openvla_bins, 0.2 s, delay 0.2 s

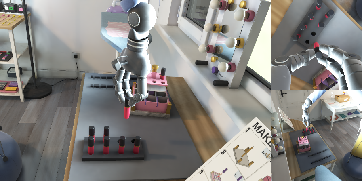R -22 27 729, -14 83 53, -65 -49 59, 6, tips 0 -15 176, 15 14 178, -15 13 178. Base. Camera 1337, 11 -86 -50

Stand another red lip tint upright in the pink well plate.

146 101 148 130 127 127 0 128 128 128 128 128 128 128 128 128 128 128 128
